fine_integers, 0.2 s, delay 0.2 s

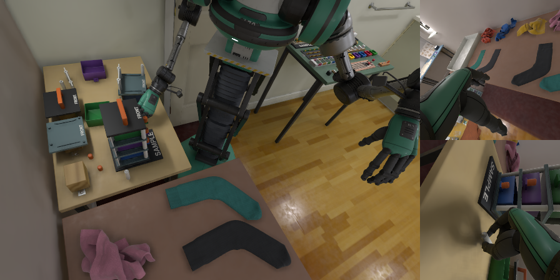R 269 -330 826, 22 -58 -79, 93 36 0, 3, tips 15 33 124, 16 59 125, 7 44 68, -10 41 60, -21 41 54. L 380 430 1175, 1 0 -100, -100 0 -1, 96, tips 15 12 123, 21 -106 124, 4 -106 126, -13 -107 122, -28 -104 102. Base. Camera 825 50 1599, -60 -5 -80, -32 93 18
26892,-33044,82589,14361,21045,-4974,338,1500,3291,12428,1572,5889,12521,659,4371,6755,-1020,4097,6026,-2142,4078,5396,38042,43050,117496,-22178,22163,-72,9600,1503,1214,12303,2111,-10569,12422,360,-10641,12585,-1255,-10688,12155,-2813,-10441,10220,0,0,0

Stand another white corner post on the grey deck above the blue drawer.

26827,-32477,86700,15379,23227,-4267,53,1566,3821,12285,1672,5389,12371,650,4361,6731,-1021,4197,5926,-2106,3997,5463,38031,43041,117510,-22188,22176,-46,9600,1503,1199,12308,2112,-10567,12423,367,-10598,12582,-1256,-10690,12155,-2814,-10439,10221,4,0,2
